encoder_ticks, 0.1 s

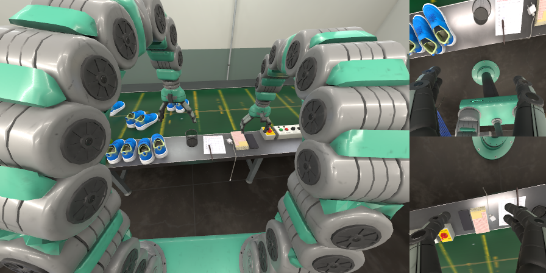R joints 10 6 -2 22 4 25 -94, 547 -279 1039, -1 0 -100, 10 100 0, 98, tips 0 -59 146, 12 56 147, -12 56 147. L joints -10 5 -3 18 5 31 92, 525 93 1137, 0 0 -100, -17 -99 0, 126, tips 0 75 145, 12 -74 147, -12 -74 147. Camera 32 -4 1496, 72 -3 -69, -5 -100 0
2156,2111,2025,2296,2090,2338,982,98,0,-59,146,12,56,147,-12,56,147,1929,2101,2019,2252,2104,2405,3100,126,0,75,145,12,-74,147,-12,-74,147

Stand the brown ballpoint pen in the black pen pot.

2109,2118,2019,2312,2105,2309,984,83,0,-54,146,12,45,146,-12,45,146,1930,2101,2019,2252,2104,2405,3100,126,0,75,145,12,-74,147,-12,-74,147
